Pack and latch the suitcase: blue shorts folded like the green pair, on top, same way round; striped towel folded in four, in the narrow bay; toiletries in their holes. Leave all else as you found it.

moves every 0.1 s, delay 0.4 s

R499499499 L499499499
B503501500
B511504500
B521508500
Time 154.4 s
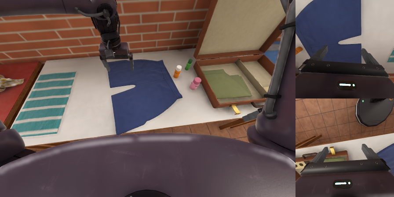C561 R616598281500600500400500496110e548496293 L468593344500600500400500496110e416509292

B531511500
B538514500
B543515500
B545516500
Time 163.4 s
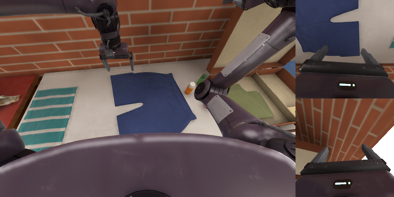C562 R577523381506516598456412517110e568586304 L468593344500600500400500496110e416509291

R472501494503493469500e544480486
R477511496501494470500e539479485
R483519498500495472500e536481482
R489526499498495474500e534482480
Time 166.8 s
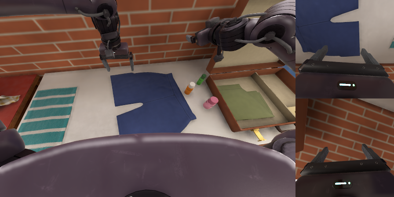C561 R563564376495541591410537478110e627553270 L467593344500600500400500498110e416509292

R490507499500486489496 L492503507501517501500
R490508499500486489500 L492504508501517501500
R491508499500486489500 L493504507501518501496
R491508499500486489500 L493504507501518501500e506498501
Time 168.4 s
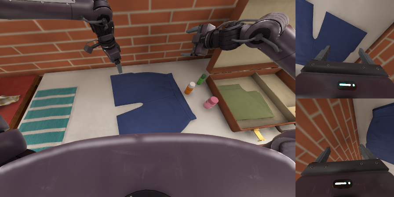C561 R550581377456557569491574433095e626554271 L457602359498600505447495584093e418511294

R494513499500486489496 L493506507501517502500e503507505
R494513500501486489500 L493507507501517502500e504507506
R494514500500486489500 L493508507500517502496e504509506
R495514500500486489500 L493508507500517502500e503511507
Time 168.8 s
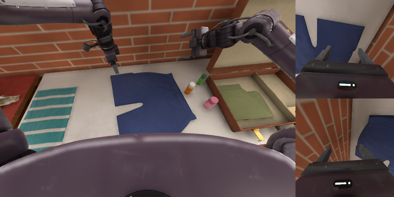C562 R547587377452565559518573434090e624555276 L454605362498600507471493595088e417514295

R495514500500486489495 L492508507501517502497e501512506
R495515500500487489500 L492508507501517502500e502509505
R495515500500487489500 L492509507501517502500e503510506
R496516501501486489500 L493509507501518502500e502512506
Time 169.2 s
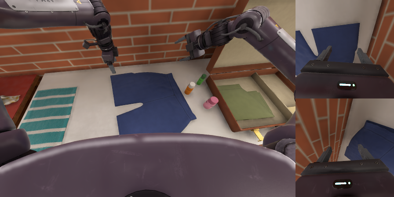C562 R545592377451572550541569440086e621555281 L451608366497600507494492600084e418516297

R496517501501486489496 L493510507500517502496e502513506
R496518501500486488500 L493511507500517502500e504511506
R497517502500486488497 L494511508501517502497e504511506
R497518501500486489500 L494511508501517502500e503514506
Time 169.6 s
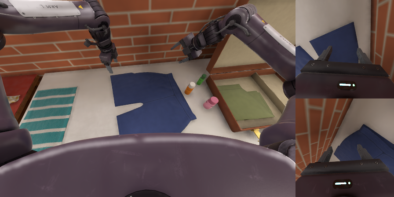C562 R544599378455580540563560451081e616554287 L448613369496599510520491598081e418520298

R497519501500486489500 L494512507500517502500e503514505
R497520502500486489500 L493513507501517502500e504512505
R497520502501486489496 L494513507501518502496e504512505
R498521502501486489500 L495514507501518502500e504515506
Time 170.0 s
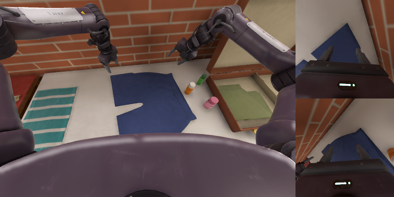C562 R543608379461587531582548468074e610553294 L446618373495599511546492589074e418525300

R498522502500487489496 L496515507500517502496e505518506
R498525502500487489500 L495517507500517502500
R499527503501486489497 L495519507501517503497
R499529503501486489500 L496522507501517503500e509517506
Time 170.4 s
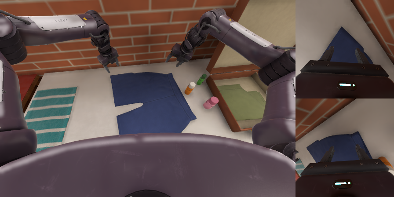C562 R542618380472593523594531490070e601552302 L443625377496599513570494571070e418531302

R499530503500486489500 L497523506501517503500e508522506
R499529503500488490500 L497522506501515502500e508521505
R499525503500490491497e475505508 L497520505501513502497e510519506
R500519501501492493500e479503508 L498515504501510502500
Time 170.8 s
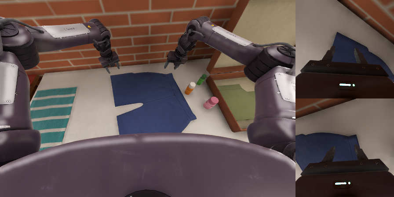C562 R541629382482596519598517508063e594552305 L441632381495599514585496553063e420535304

R500512501501494496500 L499510502501507501500
R501507499500497498500 L499505499
L500500499500501501500
hold
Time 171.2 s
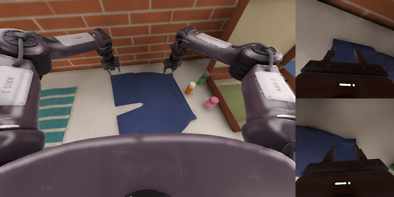C562 R541641384493598517597503525060e584555310 L440642384495599516594499533060e422543305

hold
hold
hold
R500500498 L500498497
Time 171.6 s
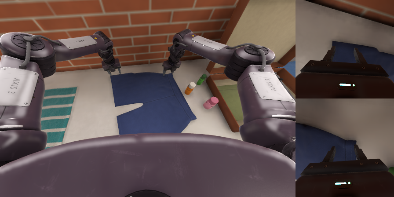C562 R541644384495598517596500529060e581555311 L440644384495598517596500528060e423545306

L500498496
R501500498
hold
hold
R500499498
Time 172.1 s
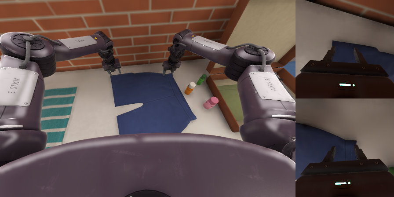C562 R541644384495598517596500529060e581555311 L440644384495598517596500529060e423545306

R500501498 L499502498
R500505498 L499506499
R500509498 L499509499
R500510498 L500510499
R500509498 L500510499
R500509498 L499509500e507517502
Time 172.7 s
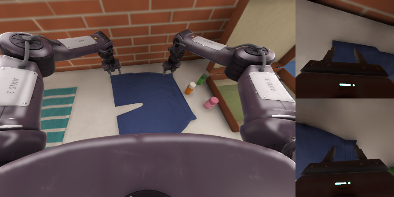C562 R541644384495598517596500529060e581555311 L440644384495598517596500529060e423545306

R500507498 L499507499
R500503498 L499504498500499499500
hold
hold
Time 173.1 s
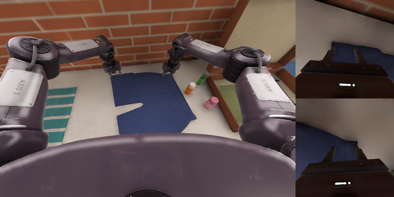C562 R541649384495598517596500529060e581558311 L439649384495599516596500529060e425548306

hold
L500500498
R500500499 L499501498
R500501499 L500502498
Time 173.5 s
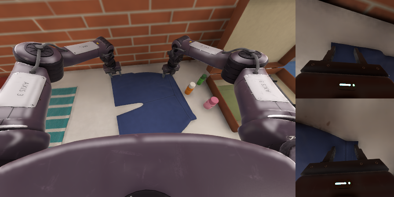C562 R541651383495598517596500529060e580559311 L439651385496599517596499529060e424551306

R500501498 L500502498
R500500498500500500494 L500503498500500500492
R499500498 L501503498
R497500498500500500488 L503503499500500500490
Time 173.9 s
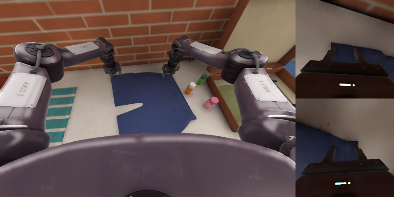C562 R541651384495598517596500529060e580559311 L439651385496599517596499529060e425551306

R497500498 L504502499
R497500498500500500490 L504503499
R497500498500500500490 L503503499500500500490
R497501498500500500490 L504502498500500500490
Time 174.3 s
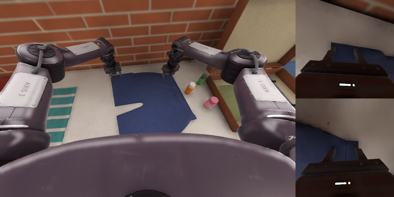C561 R541652384495598517596500529060e580559311 L439652385495598517596500529060e425552307

R497502498500500500490 L502502498500500500494
R497503498500500500490 L503503499500500499490
R496503497500500500490 L503503499
R497503497500500500490 L503503499500500500491
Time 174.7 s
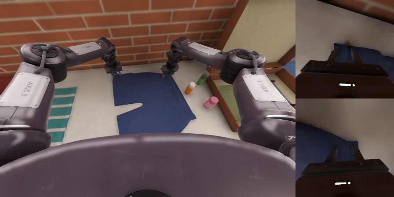C561 R539652383495598517596500529050e579559311 L441652386495598517596500529040e427552307

R497503497500500500490 L504503499
R497503497500500501490 L503503498500500500495
R496503497499500501490 L504503499
R496503497499500500490 L504503499500501500493
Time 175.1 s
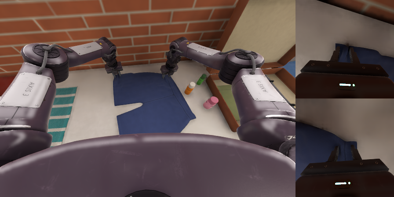C561 R538652383495598517596499529040e578560312 L442652386495598517596500530024e428552308

R496504497500500500490 L504503499
R497503497500500501490 L503503498500500499495
R497503497499500501490 L504503498
R496503497 L503503498
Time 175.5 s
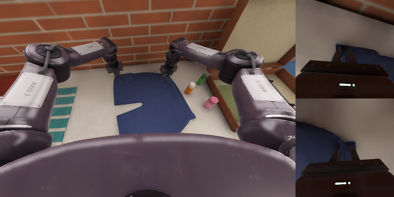C561 R537652383495598517596500529031e578560312 L443652387495598517596500530012e429553308

R496503497500500500490 L503503499
R497503497500500500490 L503503499
R499503498500500500494
R500503498500500500494
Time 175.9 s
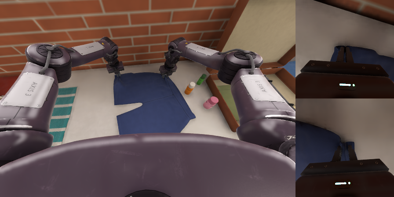C561 R536652383495598517596500529021e578560312 L444652387495598517596500529005e429553308

hold
R502504499
hold
R502504499499500500490
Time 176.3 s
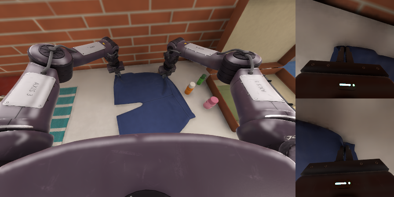C561 R535652382495598517596499529006e577560312 L445652387495598517596500529005e430553308

hold
R502504499500500500500
hold
hold
R502500498 L502498497
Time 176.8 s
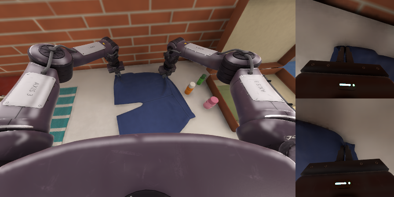C561 R535652382495598517596500529004e577560312 L445652387495598517596500529005e431553309

R503495498501500500500 L503491496501500501500
R503489497502500501500 L503482494
R503484495502500501500 L502474492502501501495
R502483494503500500500 L502472491502501501500
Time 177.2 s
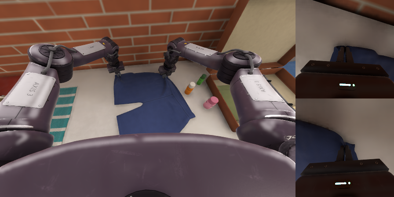C561 R535652382495598517596500529004e577560312 L445651387495598517596500529005e431553309

R502485495503501500500 L502474491502500500500
R502488495502501501500 L502475490502500501500
R502489496502500501500 L502475490503500501500
R502489495503500501500 L503475488503500501500
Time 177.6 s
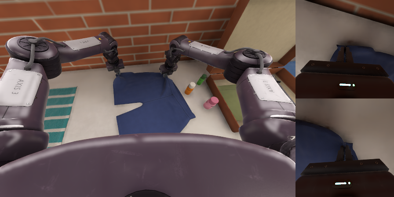C562 R536647381494598519596500529004e582558310 L446643384494598519596500528005e425547306

R502489494503500501500 L503475487502500501500
R502490494503500501500 L503475487502500501500
R501490494 L503477486502500500500
R502490494502500500500 L503478486502500500500
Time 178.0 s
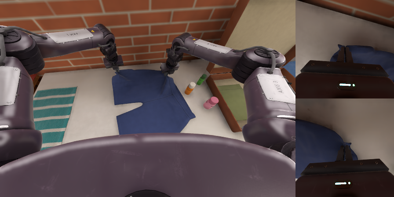C562 R536642379493597524596500528004e589555308 L447631380493597524596500529003e416538303

R502491494503500500500 L503479485502500501500
R502491494503500501500 L504479484503500501500
R502490494502500501500 L505479484503500501500e495486493
R502490493502500500500 L505480483502500501500e496486493
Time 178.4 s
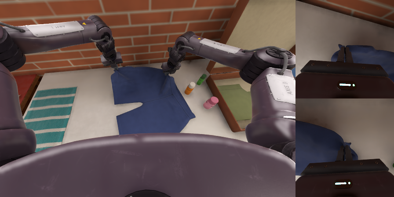C562 R537638377492596527596500528004e592554306 L448622375492596527596500528003e412534300

R502491493503500500500 L504481482502500501500e495491494
R502491493503500501500 L504482480502500501500
R502491493502500501500 L505482480502500501500
R502492493502500501500 L505484481e499488494
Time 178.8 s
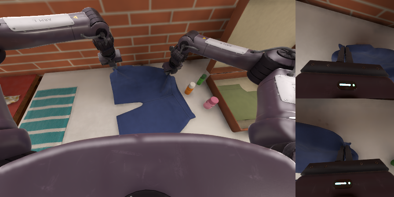C562 R538634375491595531596500528004e597553304 L451613369491595531596500528003e408528296

R502493494 L505486484501500500500e502484494
R502495495501500500500 L504490487501500500500e501489495
R501497497501500500500 L502493490501500501500
R500498498
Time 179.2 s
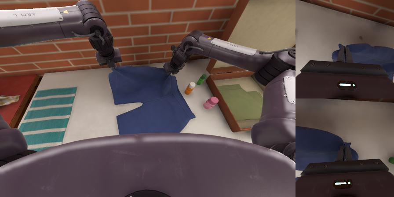C562 R538631372490593534596500528004e601552302 L453606361490593534596500528003e404524293

hold
hold
hold
L500499498
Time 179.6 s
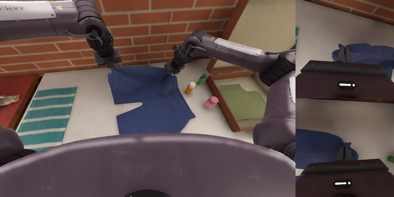C561 R539629371489593536596500528004e603552300 L454601356489593535596501528003e404519290

hold
hold
hold
hold
hold
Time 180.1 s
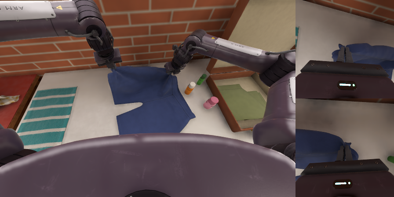C562 R539629371489593536596500528004e603551300 L454602356489593535596501528003e404519290

B493498500
B482495500
B468492500
L502495494501500500500 B457489500
B448487500
B443485500
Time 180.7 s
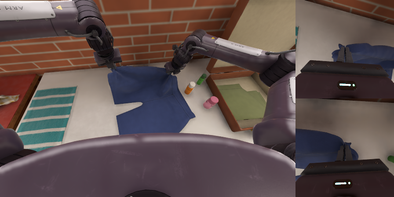C562 R539629370489593535596500528004e604551299 L454602356489593535596501528003e404519289

B441485500
B442485500
B444486500
B451487500
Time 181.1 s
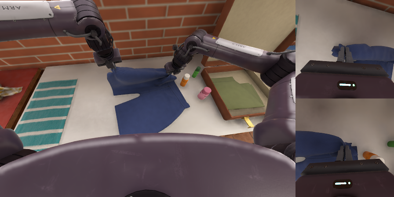C561 R539628371489593536596500528004e604551300 L454601356489593536596500528003e404519289

B460489500
B471492499
B483496499
hold
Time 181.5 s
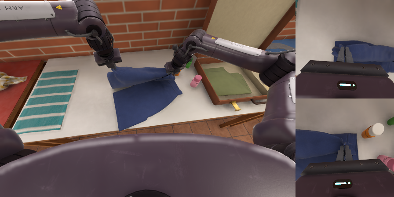C561 R539628371489593536596500528004e603552301 L454601357489593536596500529003e404519291

hold
hold
hold
hold
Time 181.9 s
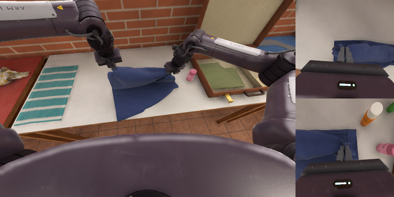C561 R539629372489593536596500528004e602552302 L454601357489593536596501528003e404519292

hold
hold
R500500500
hold
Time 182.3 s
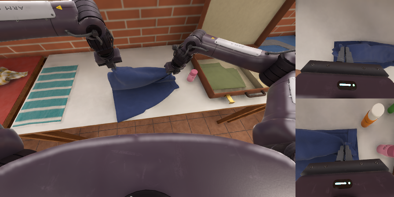C562 R539629371489593535596500528004e603551299 L454602356489593535596500529003e404519289

hold
hold
hold
hold
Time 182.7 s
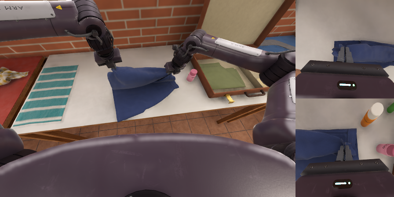C562 R539629371489593536596500528004e603551300 L454601356489593535596500529003e404519290

hold
hold
hold
hold
hold
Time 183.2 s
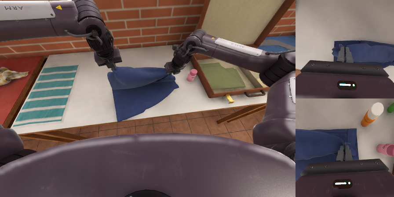C562 R539629371489593536596500528004e603551300 L454601356489593535596500529003e404519290

hold
R499499500 L499499500
R498499501 L497499501 B498498500
R496499501 L496499501 B497496500
R495498501 L495499501 B496495500
R495498502 L495498502 B496494500
R493499504 L493499504 B495493500
R492500505 L492500505 B494492500
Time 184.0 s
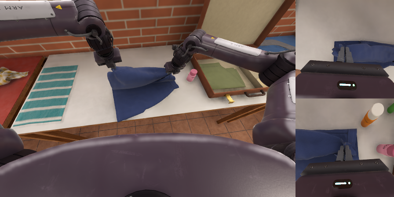C562 R539629371489593536596500528004e603551300 L454601357489593535596500528003e404519289

R491500506 L491500505 B493492500
R490499506 L490498505 B493491500
R489498506 L488498506 B492489500
R489498506 L488499507 B491488500
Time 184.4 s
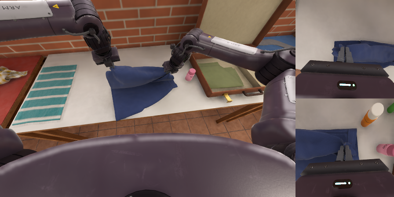C562 R536628373489593536596500528004e600552302 L451601358489593535596500528003e403519289

R489499507 L489499507 B491488500
R488499508 L488498507 B491488500
R487499508 L487499508 B490488500
R486499508 L486500508 B490487500
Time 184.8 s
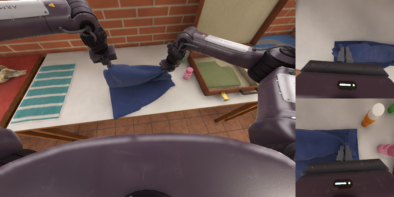C562 R532629376489593536596500528004e596552305 L447601361489593535596500529003e401520288

R487498508 L486499508 B490487500
R487499508 L487498508 B490487501
R488499508 L488498508 B490487500
R487499508 L487499508 B491487500
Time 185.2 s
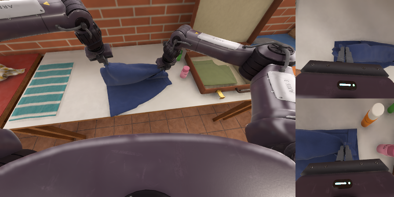C562 R526629380489593535596500528004e590552308 L441601365489593535596500528003e400521287

R488499508 L487499508 B491488500
R488499507 L488499507 B491488500
R489499506 L489499506 B491489500
R490498506 L490499506 B492490500
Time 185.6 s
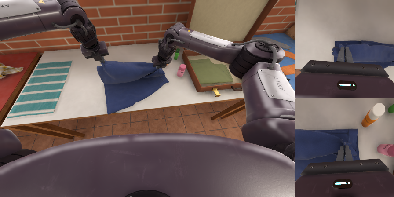C562 R520629384489593536596500528004e583552311 L435601369489593535596500528003e399522287

R491499506 L490499505 B492490500
R491499505 L491499505 B493491500
R493499504 L493499505e504499503 B494492501
R494499504 L494498504e505497503 B495493500
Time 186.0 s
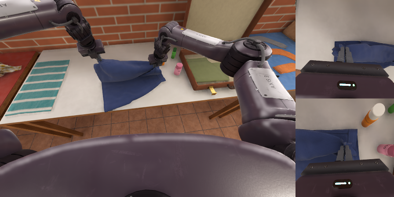C562 R514629388489593536596500528004e576552313 L430601373489593535596500529003e398523286

R495499503 L494498503e503500503 B495494500
R496499502 L496499502 B496495500
R497499501 L497499501 B497496500
L498499500
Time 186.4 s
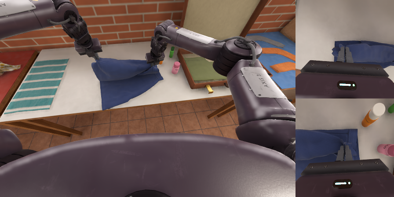C562 R510629391489593536596500528004e570552314 L425602376489593535596500528003e398523287

R500499499
hold
hold
hold
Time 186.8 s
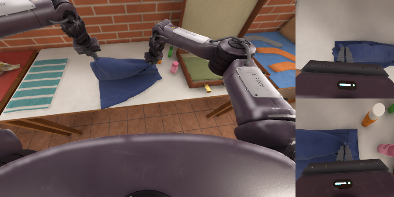C562 R508629392489593536596500529004e566552314 L423602378489593535596500528003e399523287

hold
hold
hold
hold
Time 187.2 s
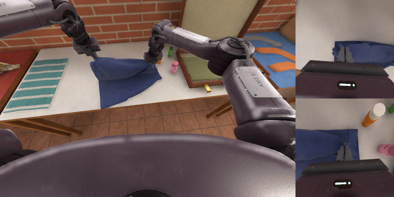C562 R508629392489593536596500528004e566552314 L423602378489593535596500528003e399523287

R501499498503500501500 L503500493502500501500
R501499498506500502500 L505500486504500501500
R502499497509500503500 L508500479507500502500
R502498497512500503500 L509502475509500503500
R502499496513500504500 L509504473509500503500
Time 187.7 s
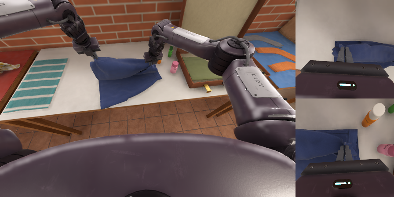C562 R508629392489593536596500528004e566552314 L423602377489593536596500529003e399523287

R502500496513499504500 L509506474509500503500
R502500497512499504500 L509507475509500503500
R502501497512500504500 L508508476509500503500
R502500496513500504500 L508509477509500502500
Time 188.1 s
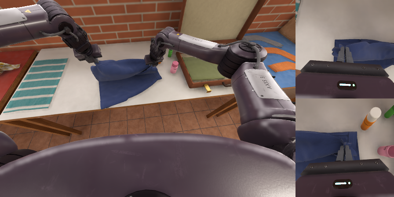C562 R508629392485584552596500528004e578554312 L426603367486587547596500529003e390525279

R502501495512500504500 L508509477509500502500
R502501495511500504500 L507511476508500503500
R502502495511500504500 L507513477508500503500e496514500
R502504494511500503500 L506515479508500502500
